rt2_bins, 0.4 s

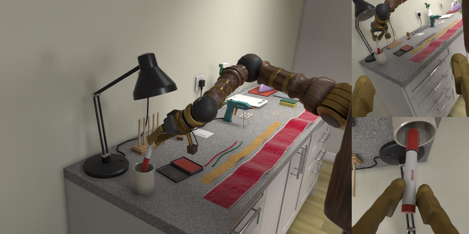R 466 -539 186, 44 -63 -64, 90 31 32, 15. L 397 74 241, -27 -96 -7, -96 27 -3, 100. Camera 815 308 602, -42 -84 -35, -90 43 5

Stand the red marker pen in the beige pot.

0 133 128 94 128 128 129 255 128 128 128 128 128 128 0
